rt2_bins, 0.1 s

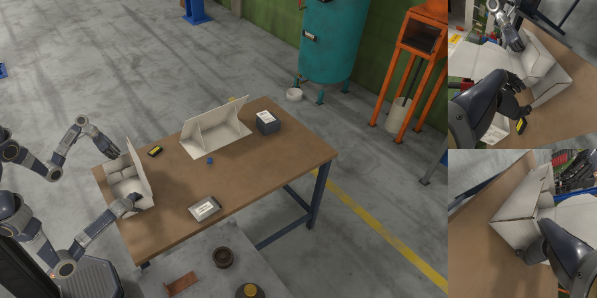R 511 -77 819, 51 -4 -86, 4 100 -2, 4, tips 15 32 124, 20 51 124, 3 51 125, -12 51 121, -28 50 109. L 499 258 923, 43 -3 -90, -3 100 -5, 40, tips 15 -20 124, 22 -74 126, 4 -74 125, -13 -75 121, -28 -77 109. Base. Camera 419 -1184 2186, 34 64 -69, 86 -50 -4

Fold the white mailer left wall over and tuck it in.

0 128 128 128 128 128 128 255 128 128 128 128 128 128 128 128 128 128 128 128 128 128 128 129 129 118 128 128 126 149 128 128 128 128 128 128 128 128 128 128 128 128 128 128 128 128 128 128
